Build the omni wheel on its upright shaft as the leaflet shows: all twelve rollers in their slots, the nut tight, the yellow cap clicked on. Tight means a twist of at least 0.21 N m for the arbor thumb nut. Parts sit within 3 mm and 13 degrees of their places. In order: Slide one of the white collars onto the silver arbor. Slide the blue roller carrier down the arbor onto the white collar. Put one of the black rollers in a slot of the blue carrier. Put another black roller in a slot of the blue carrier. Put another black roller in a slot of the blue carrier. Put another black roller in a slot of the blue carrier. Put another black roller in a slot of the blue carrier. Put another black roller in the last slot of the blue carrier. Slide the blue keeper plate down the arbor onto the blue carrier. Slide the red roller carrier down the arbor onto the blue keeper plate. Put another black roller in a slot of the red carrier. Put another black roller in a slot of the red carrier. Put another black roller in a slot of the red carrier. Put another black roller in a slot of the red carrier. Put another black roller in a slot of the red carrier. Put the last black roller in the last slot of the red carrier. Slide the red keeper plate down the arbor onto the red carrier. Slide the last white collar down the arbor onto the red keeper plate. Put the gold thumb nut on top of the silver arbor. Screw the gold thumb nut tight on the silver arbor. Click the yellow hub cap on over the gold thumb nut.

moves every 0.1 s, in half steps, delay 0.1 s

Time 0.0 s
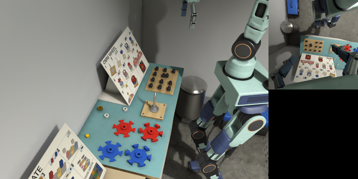C540 R576651565500600500512500401138e641564508

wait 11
B501502500
B503506500
B505512500
B507518500
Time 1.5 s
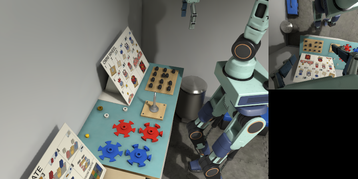C540 R576651564500600500512500401138e640564507

B510524500
B512528500
B513531500
B514533499
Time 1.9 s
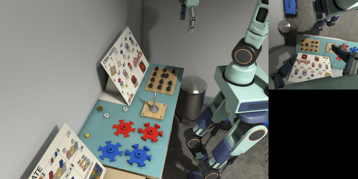C540 R572651552500600500512500401138e637564497

B514535499
B514534500
B513533500
B513531500
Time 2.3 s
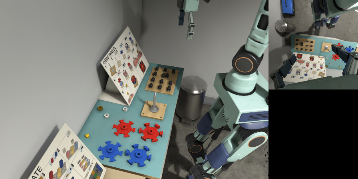C540 R568651536500600500512500401138e633564481

B512528500
B510523500
B507518500
B505512500
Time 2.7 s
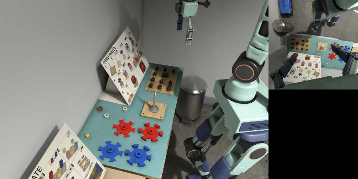C540 R565651524500600501512500401138e630564468

B503507500
hold
hold
hold
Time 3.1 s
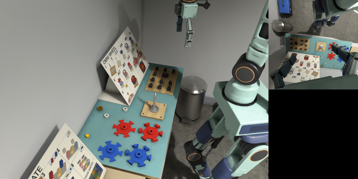C540 R564651521500600500512500401138e629564464

hold
hold
R486518495500498500460
R469538491500496500460
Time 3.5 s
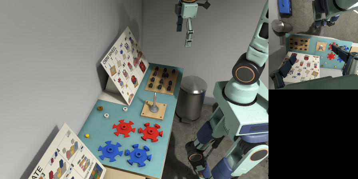C540 R564651522500600500512500401138e629564465

R451560486500488500460
R439574485500478500460
R434582482500472500460
R432584480500470502460
